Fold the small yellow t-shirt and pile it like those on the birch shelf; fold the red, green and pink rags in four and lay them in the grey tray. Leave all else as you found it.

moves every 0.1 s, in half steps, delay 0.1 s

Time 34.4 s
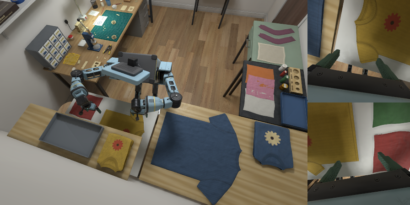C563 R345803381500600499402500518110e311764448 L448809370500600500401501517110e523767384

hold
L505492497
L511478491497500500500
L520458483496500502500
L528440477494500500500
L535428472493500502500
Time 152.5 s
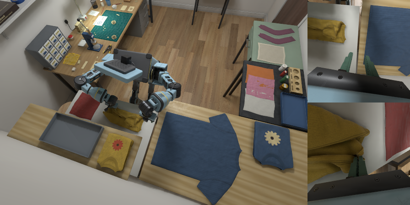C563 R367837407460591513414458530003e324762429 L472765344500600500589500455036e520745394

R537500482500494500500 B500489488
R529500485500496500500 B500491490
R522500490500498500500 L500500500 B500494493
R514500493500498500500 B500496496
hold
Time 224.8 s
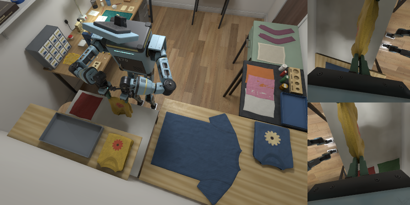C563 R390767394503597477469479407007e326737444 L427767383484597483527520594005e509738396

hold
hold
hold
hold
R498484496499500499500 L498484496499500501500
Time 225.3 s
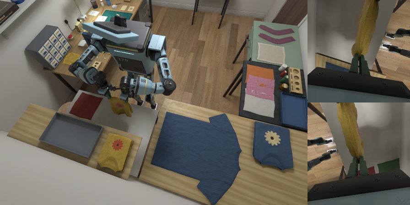C563 R390767394503597477469479407007e326737444 L427767383484597483527520594005e509738396

R496468489496500499500 L498468490497498503500
R495450482491500498500 L497450482495498506500
R496436478490502496500 L497438476493498507500
R495424472490502496500 L497426470493498507500
R495420469490502496500 L495422469492498509500
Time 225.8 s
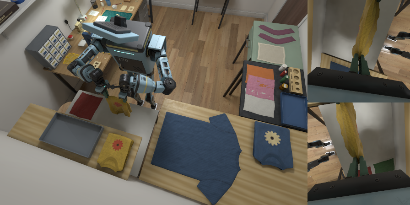C563 R389752389506595471468474409007e326730443 L426753378479596479525526593005e508732395

R495420469488502495500 L495420466494498510500
R494420468487502497500 L495418466494498510500
R492420466486502498500 L495418466489498509500
R492420466484502500500 L495420466486498509500
R494418465482504503500 L496420462482496508500
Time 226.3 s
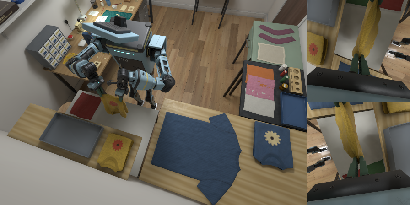C563 R388731380508591460466464413007e330719442 L425731369471591471520535591005e505722395

R495418463479504506500 L498418460479496508500e493454505
R495418463476504509500 L498418460478496507500e495454506
R495418463476506509500 L498418460476494506500
R495420461478506507500 L498420460475494507500
R496420459476506509500 L498416460476494509500
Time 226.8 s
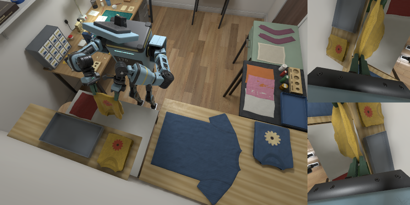C563 R387711371501583444465448422007e334709442 L424711359468583455515552584005e503713396

R497418458475506507500e526450504 L497416458476494509500
R499420459475506507500 L499418459475494507500
R498426463478504507500 L498426463478494507500
R499434467481504507500 L498434469482496505500
R498452475486504504500 L500452476486498504500
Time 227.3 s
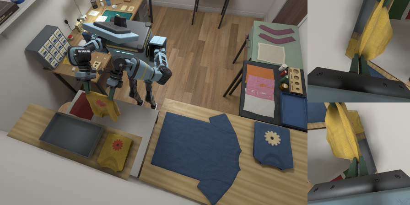C563 R387688360493568427465430437007e344696442 L424689348465569437507569572005e498702398

R499468483490502502500 L502468483489498504500
R499484492 L499484492
hold
R500500500499502501500
hold
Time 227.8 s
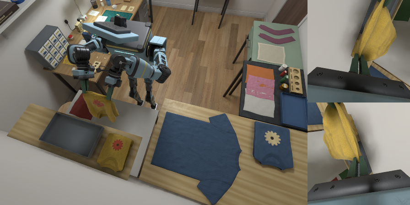C563 R387684358492565425465427441007e346694442 L424684346465565433505573569005e498700398

hold
hold
hold
hold
hold
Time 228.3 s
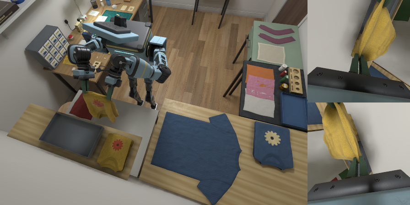C563 R387684358491565424466427441007e346694442 L424684346465566433505573569005e498700398

hold
hold
hold
hold
hold
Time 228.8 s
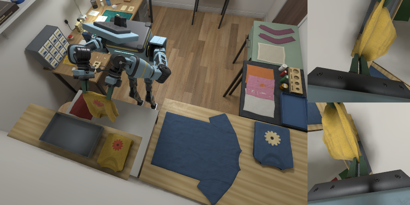C563 R387684358491565425466427441007e346694442 L424684346465566433505573569005e498700398

hold
hold
hold
hold
hold
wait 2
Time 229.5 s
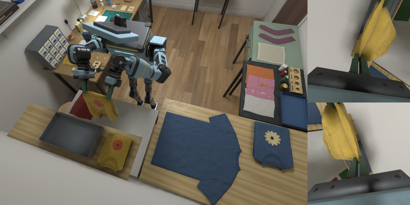C563 R387684358491565425466427441007e346694442 L424684346465566433505573569005e498700398

hold
B501501500
B506505500
B513511500
B517513500
B513510500
hold
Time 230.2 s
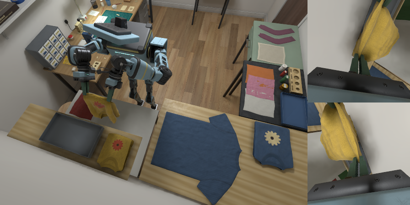C563 R390685351491565425466427441007e349694435 L427685339465566433505573569005e501701391

hold
B500500500
B501501500
B503502500
B504503500
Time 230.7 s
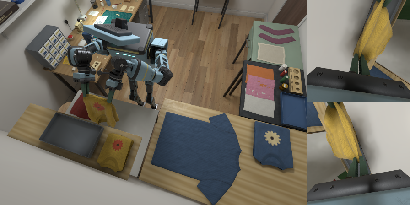C563 R390684352491565424465427442007e349693435 L426684340465565433505573568005e501700391

B505504500
B505504500
B505505500
B506505500
R500502497 B507505500
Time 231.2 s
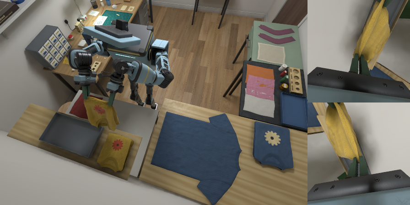C563 R391684348491565424466427441007e350694432 L428684336465565433505573568005e502700388

R499500499 B507506500
B507506500
B507506501
B508506501
B508507500
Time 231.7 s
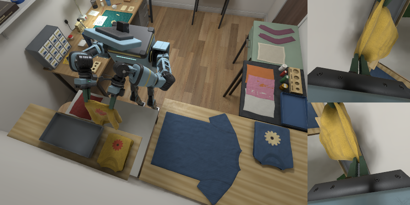C563 R393684343491565424466427441007e352694426 L430684331465565433505573569005e504700383

B509507500
B509507500
B508507500
B508507500
B508506500
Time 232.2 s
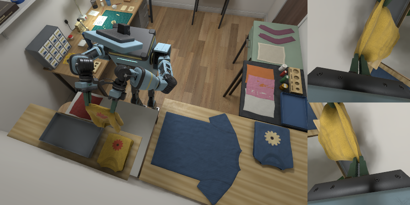C563 R395684337491565425466427441007e354694422 L432684326465566433505573569005e506700378

B508506500
B508506500
B508506500
B507506500
B507506500
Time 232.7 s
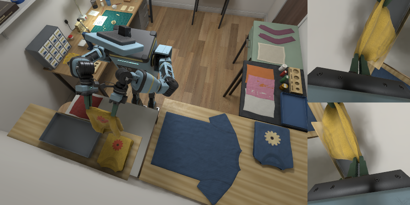C563 R397684332491565425466427441007e356694416 L434684320465566433505573569005e509700372

B506506500
B506505500
B505504500
B505504500
B504503500
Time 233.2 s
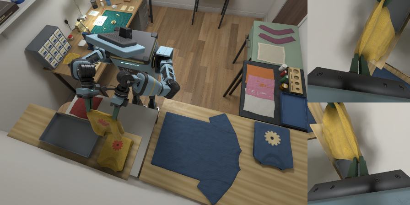C563 R399684328491565425466427441007e358694413 L436684317465566433505573569005e510700369

B503503500
B503502500
hold
B501501500
hold
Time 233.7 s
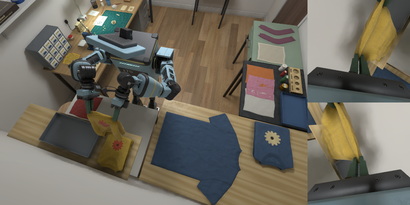C563 R400684326491565425466427441007e359694411 L437684314465566433505573569005e511700367

hold
hold
hold
hold
L500500500
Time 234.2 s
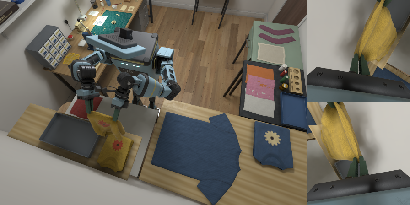C563 R400684326491565424466427441007e359694411 L437684314465566433505573569005e511700367

hold
hold
hold
hold
hold
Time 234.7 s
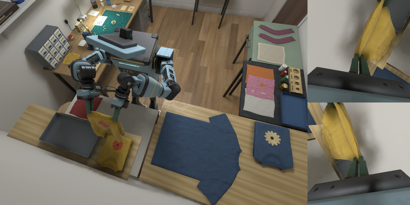C563 R400684326491565424466427441007e359694411 L437684315465566433505573569005e511700367

hold
hold
hold
hold
R500500500 L500500500
